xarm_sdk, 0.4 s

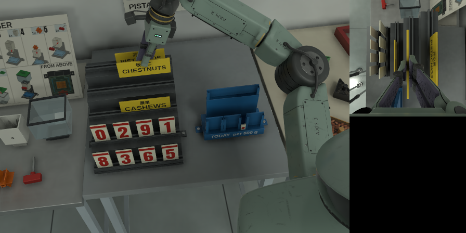R 758 289 265, 3 36 -93, 100 -4 2, 4. Base. Camera -4 275 945, 62 -4 -78, -14 -99 -5
arm.set_servo_cartesian([757.5, 289.1, 264.6, 179.0, -21.3, 87.8])
arm.set_gripper_position(28)
base.move(0.0, 0.0, 0.0)

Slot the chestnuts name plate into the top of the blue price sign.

arm.set_servo_cartesian([733.0, 184.3, 261.0, 179.6, -21.1, 87.8])
arm.set_gripper_position(0)
